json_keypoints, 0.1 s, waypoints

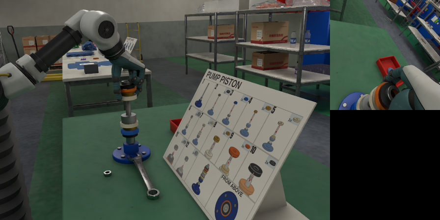R 486 -290 1001, -2 2 -100, 87 50 -1, 47, tips 16 15 124, 25 76 125, 7 77 125, -10 43 56, -22 42 51. Base. Camera 241 -1144 1209, 38 88 -29, 91 -40 -4
{"arm": {"points": [488.5, -292.2, 1121.4, 457.4, -307.0, 1001.7, 515.0, -273.7, 1001.1], "thumb": [15.5, 14.7, 124.4], "index": [24.5, 75.9, 125.1], "middle": [6.7, 76.7, 124.8], "ring": [-10.3, 42.6, 56.3], "little": [-22.1, 42.1, 51.2]}, "base": [0.0, 0.0, 0.000]}

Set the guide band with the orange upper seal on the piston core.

{"arm": {"points": [487.3, -291.6, 1080.9, 462.7, -303.2, 961.1, 508.3, -276.4, 960.8], "thumb": [18.1, 38.7, 119.4], "index": [22.6, 63.6, 122.7], "middle": [6.0, 65.2, 121.8], "ring": [-10.6, 42.0, 55.7], "little": [-21.5, 41.6, 51.2]}, "base": [0.0, -0.8, 0.000]}
